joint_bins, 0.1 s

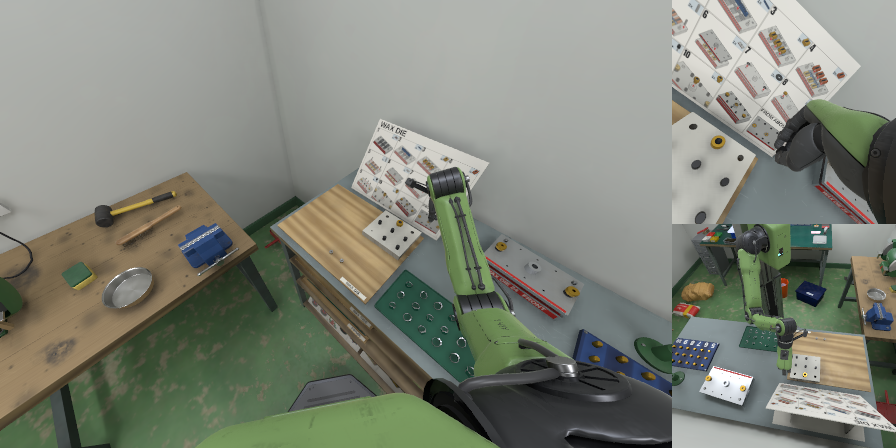R joints 26 27 98 -101 42, 549 -391 140, -5 0 -100, 64 -77 -4, 3, tips 15 38 124, 24 55 125, 6 57 125, -10 43 56. Torso joints 775. Base. Camera 126 -12 675, 63 -10 -77, -15 -99 0

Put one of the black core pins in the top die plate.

128 133 122 127 138 0 128 128 128 128 128 128 128 128 128 128 128 128 128 128 128 128
